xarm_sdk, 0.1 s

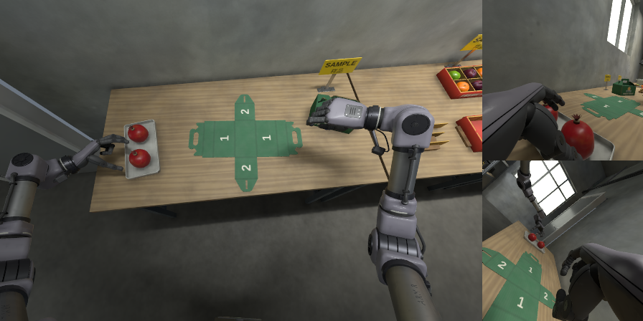R 552 -208 221, 31 43 -85, 6 88 47, 13, tips 15 27 108, 23 66 110, 5 44 75, -11 40 67, -27 37 60. L 474 460 83, 11 -76 -64, -92 16 -35, 87, tips 15 4 125, 25 -98 125, 5 -98 125, -11 -40 66, -27 -38 60. Base. Head 3 69. Camera 216 3 744, 36 2 -93, 5 -100 0
right.set_servo_cartesian([551.7, -208.1, 221.2, 151.1, 14.3, 168.2])
right.set_gripper_position(113)
right.move_thumb(14.9, 27.0, 108.4)
right.move_index(22.6, 66.0, 110.0)
right.move_middle(5.0, 43.5, 74.6)
right.move_ring(-11.3, 39.9, 66.6)
right.move_little(-27.0, 37.4, 60.0)
left.set_servo_cartesian([473.7, 460.4, 82.7, -151.2, -42.6, -120.4])
left.set_gripper_position(769)
left.move_thumb(15.0, 4.2, 124.8)
left.move_index(25.2, -97.8, 125.4)
left.move_middle(5.0, -97.7, 125.3)
left.move_ring(-11.3, -40.0, 66.2)
left.move_little(-27.1, -37.8, 59.7)
base.move(0.0, 0.0, 0.0)
head.move(2.9, 68.7)

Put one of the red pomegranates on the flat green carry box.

right.set_servo_cartesian([551.6, -209.4, 221.4, 151.2, 14.4, 168.2])
right.set_gripper_position(109)
right.move_thumb(14.8, 27.0, 108.4)
right.move_index(22.5, 66.1, 110.1)
right.move_middle(5.0, 43.5, 74.7)
right.move_ring(-11.2, 40.2, 66.1)
right.move_little(-27.1, 36.7, 59.4)
left.set_servo_cartesian([477.8, 438.6, 59.4, -151.1, -42.7, -120.9])
left.set_gripper_position(771)
left.move_thumb(15.0, 4.5, 124.8)
left.move_index(25.2, -97.7, 125.2)
left.move_middle(5.0, -97.9, 125.3)
left.move_ring(-11.3, -40.0, 66.4)
left.move_little(-27.1, -37.8, 59.9)
